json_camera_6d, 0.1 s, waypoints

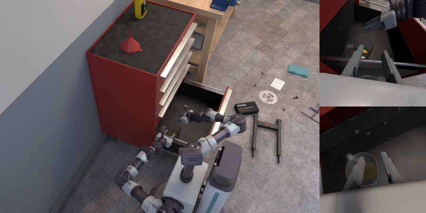R 131 83 2179, -64 6 77, 58 -62 53, 44. L 78 188 2027, 44 -36 82, 86 41 -29, 48. Camera 2093, 4 -63 -78
{"right": {"position": [0.131, 0.083, 2.179], "rotation": [-0.509, -0.782, -0.360, 0.577, -0.620, 0.531], "gripper": 0.044}, "left": {"position": [0.078, 0.188, 2.027], "rotation": [0.237, -0.837, -0.494, 0.864, 0.413, -0.287], "gripper": 0.048}}

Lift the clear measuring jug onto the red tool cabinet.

{"right": {"position": [0.129, 0.112, 2.215], "rotation": [-0.514, -0.779, -0.359, 0.570, -0.623, 0.535], "gripper": 0.044}, "left": {"position": [0.078, 0.188, 2.026], "rotation": [0.237, -0.836, -0.494, 0.864, 0.414, -0.287], "gripper": 0.048}}
